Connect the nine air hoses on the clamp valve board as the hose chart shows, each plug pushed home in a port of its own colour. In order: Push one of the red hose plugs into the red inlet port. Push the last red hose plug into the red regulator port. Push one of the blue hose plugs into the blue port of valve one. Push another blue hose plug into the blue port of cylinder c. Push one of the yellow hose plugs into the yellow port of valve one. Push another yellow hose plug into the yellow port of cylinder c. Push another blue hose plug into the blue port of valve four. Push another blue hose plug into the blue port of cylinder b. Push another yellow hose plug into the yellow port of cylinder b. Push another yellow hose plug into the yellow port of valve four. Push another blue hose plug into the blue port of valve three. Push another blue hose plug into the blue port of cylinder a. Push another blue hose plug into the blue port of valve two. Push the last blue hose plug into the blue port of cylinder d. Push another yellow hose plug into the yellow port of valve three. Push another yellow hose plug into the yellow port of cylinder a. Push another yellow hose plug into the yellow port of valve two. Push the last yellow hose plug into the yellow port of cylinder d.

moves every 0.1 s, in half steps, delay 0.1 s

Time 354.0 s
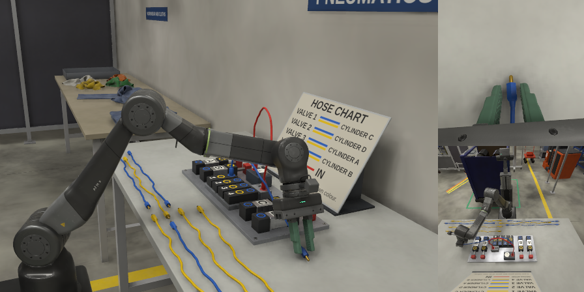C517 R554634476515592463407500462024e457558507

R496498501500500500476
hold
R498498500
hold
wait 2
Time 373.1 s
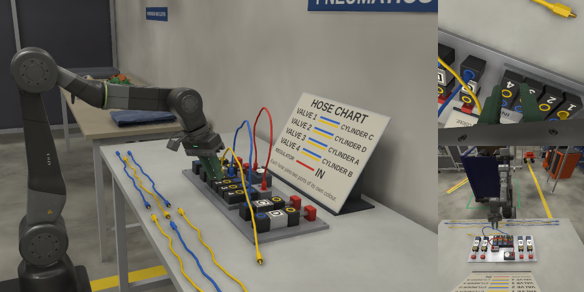C517 R503610528533594505426523563023e396534507

R521490412471482518500
R524490414471482518500
R524488416469482518500
R526488415469482518500
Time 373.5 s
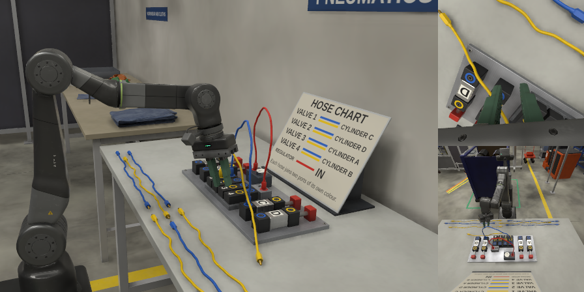C517 R507608509521597489415524547023e406535508

R528486417471482518500
R533486419471480518500
R538486422469480518500
R547494432471482518500
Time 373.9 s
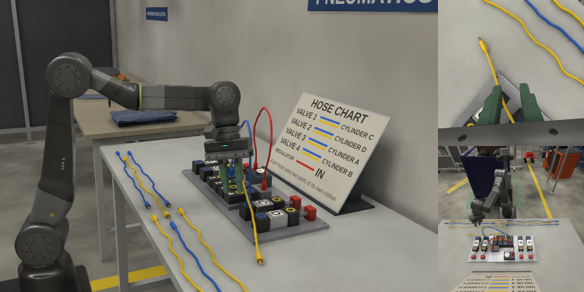C517 R514605492511595471406520528023e419538508

R554506443471482518500
R546536464471480518500
R533564483471480516500
R520574497471480516500
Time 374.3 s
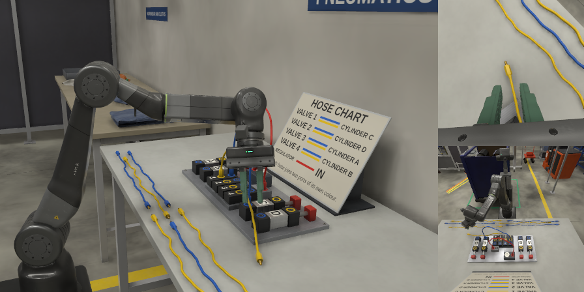C517 R525610481504588452401510511023e434544511

R509568502473482515500
R502556501480486511500
R498540500489492505500
R498522500495496503500
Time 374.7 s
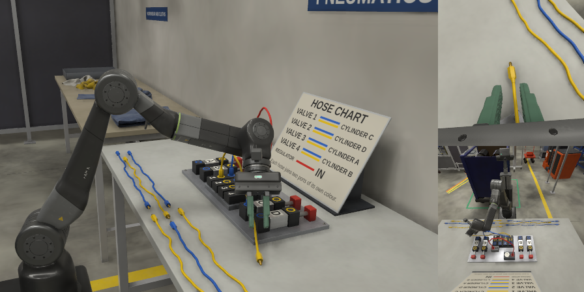C517 R527624481502578438400501498023e440548514

hold
hold
hold
hold
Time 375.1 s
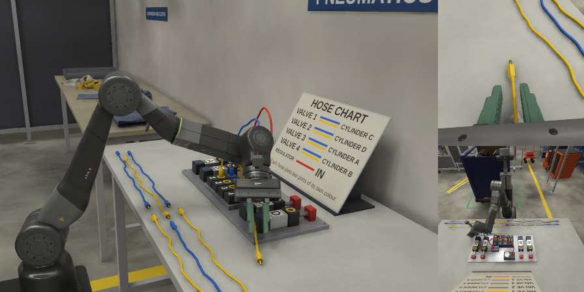C517 R527626481502577437400500497023e441548514

R497510470508494498500
R494522444516488498500
R495528446512492499500
R499530465
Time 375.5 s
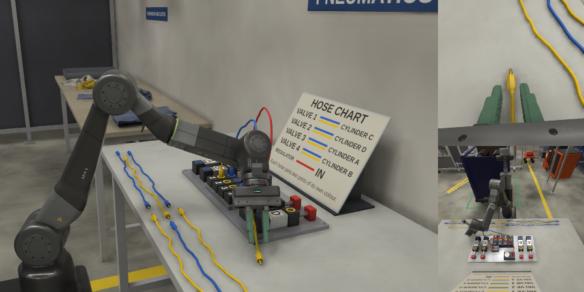C517 R527630472506582443400501491023e439547509

R500528485
R499520496
R498508500
hold
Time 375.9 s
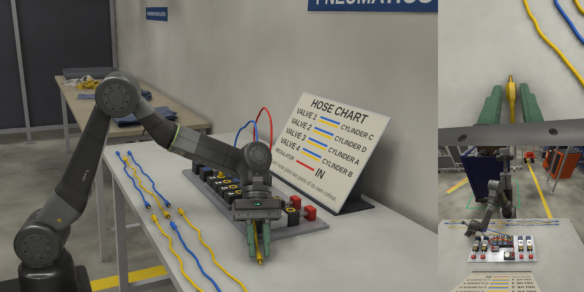C517 R527635470505582443400501491023e441548509

hold
hold
hold
R496498501
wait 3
R498496500500498500476
hold
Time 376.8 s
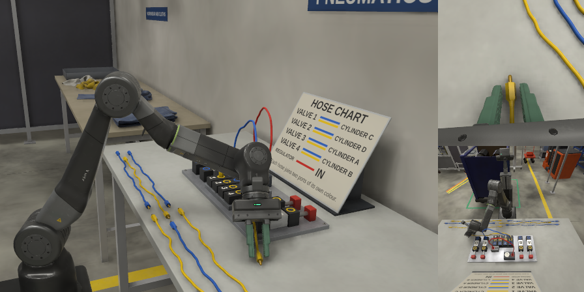C517 R527635470506582443400501491023e441548509

R498498500500500500500
hold
hold
hold
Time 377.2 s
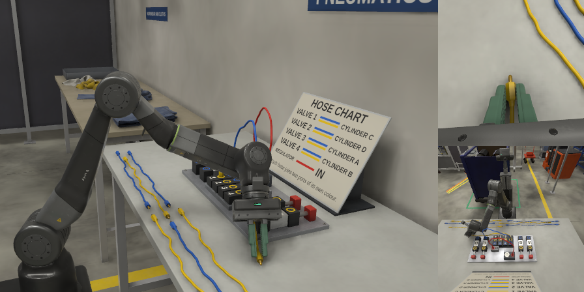C517 R527635470506582443400500491013e441548509

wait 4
R500478508504500501500
R502460516512502499500
R505454528524504498500
R510458539533504500500
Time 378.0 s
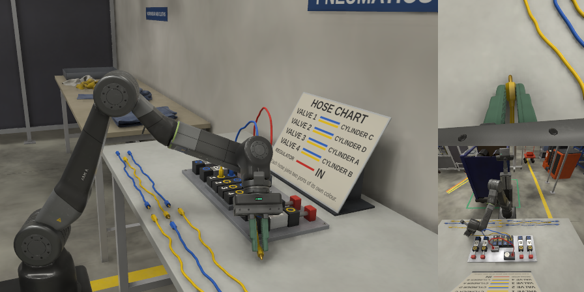C517 R528629473505586449400501492013e439546508

R514464546537504501500
R514468548539504500500
R512472548539504498500
R513474550539504498500
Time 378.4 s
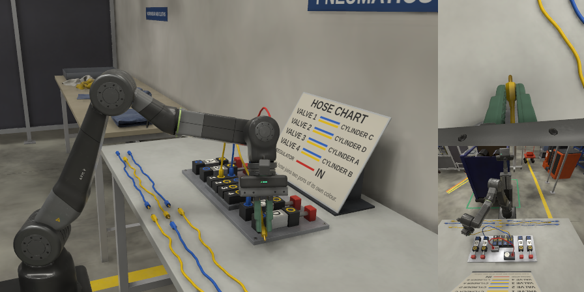C517 R531622483504597474400503495013e439546507

R513476552539504500500
R516478554539504500500
R516482554539506498500
R513482552539506498500
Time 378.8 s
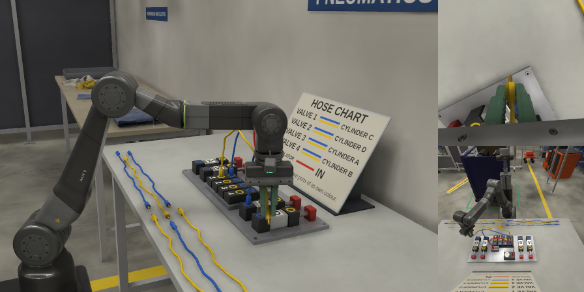C517 R535617494504600503400504500013e441548505

R514484554539504500500
R514486556539504500500
R514490556539504498500
R514490556539504498500
